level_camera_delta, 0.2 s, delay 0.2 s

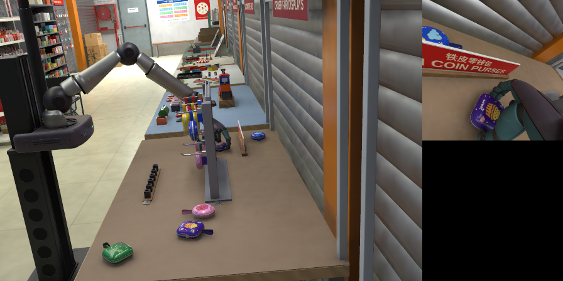R -14 595 1810, 0 100 0, 78 0 -63, 74, tips 15 2 125, 24 91 126, 6 91 125, -10 40 66, -21 39 59. Base. Camera 617, -3 30 95, 100 9 0

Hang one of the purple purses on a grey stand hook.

R500503500500500500476t502534496i499484499m500483497r500500497l500500498 B500500500
